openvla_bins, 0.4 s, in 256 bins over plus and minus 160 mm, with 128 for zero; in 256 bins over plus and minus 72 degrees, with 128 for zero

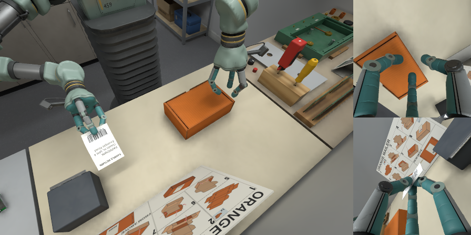R -237 40 482, 53 78 -34, -8 44 90, 0, tips 0 -7 147, 6 4 146, -6 4 146. L 168 -93 547, 13 70 70, 55 53 -64, 39, tips 0 28 147, 24 -14 146, -24 -14 146. Base. Camera 578, 1 -55 -84

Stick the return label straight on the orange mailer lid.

191 93 151 128 127 126 0 128 128 128 128 128 128 128 128 128 129 131 129 128 128 128 71 128 128 128 128 128 128 128 128 128 128 128 128
